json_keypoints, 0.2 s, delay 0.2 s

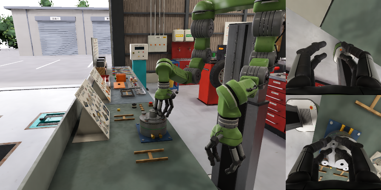R 465 -67 131, 0 0 -100, 100 3 0, 7, tips 18 -12 147, 18 11 147, -18 11 147, -18 -11 147. L 514 355 100, -1 0 -100, 18 -98 0, 37, tips 19 27 146, 18 -26 147, -18 -26 147, -18 27 146. Base. Camera 1040 719 519, -48 -83 -28, -87 50 -1
{"right": {"points": [465.5, -67.2, 251.4, 451.6, -67.8, 131.5, 478.5, -67.0, 131.4], "thumb": [18.2, -11.6, 146.6], "index": [18.4, 11.3, 146.6], "middle": [-18.4, 10.9, 146.6], "ring": [-18.4, -11.3, 146.6]}, "left": {"points": [514.6, 354.9, 219.9, 519.0, 326.4, 100.0, 508.8, 382.7, 99.8], "thumb": [18.6, 27.0, 146.4], "index": [18.4, -26.3, 146.7], "middle": [-18.4, -26.5, 146.5], "ring": [-18.4, 26.7, 146.3]}, "base": [0.0, 0.0, 0.000]}

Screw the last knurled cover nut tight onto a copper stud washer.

{"right": {"points": [465.4, -67.4, 253.8, 458.1, -79.2, 133.8, 472.6, -56.5, 133.7], "thumb": [18.0, -12.0, 146.6], "index": [18.4, 11.2, 146.3], "middle": [-18.4, 11.9, 146.7], "ring": [-18.4, -12.2, 146.5]}, "left": {"points": [514.9, 355.0, 219.6, 519.4, 326.2, 99.7, 509.1, 382.8, 99.5], "thumb": [18.7, 26.8, 146.4], "index": [18.4, -26.9, 146.5], "middle": [-18.4, -26.6, 146.5], "ring": [-18.4, 26.8, 146.2]}, "base": [-0.2, 0.2, 0.000]}
